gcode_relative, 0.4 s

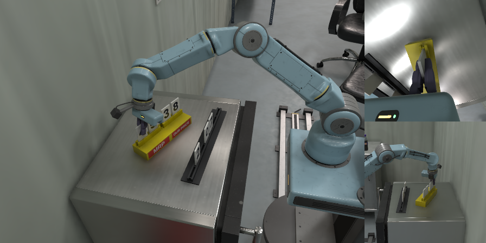R 686 203 89, 11 23 -97, 91 -41 0, 4. Camera 327 833 717, 24 -72 -65, -96 -27 -6

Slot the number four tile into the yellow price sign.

G91 G1 X0.2 Y0.1 Z-5.0 A0.0 B0.2 C0.0 S0.0
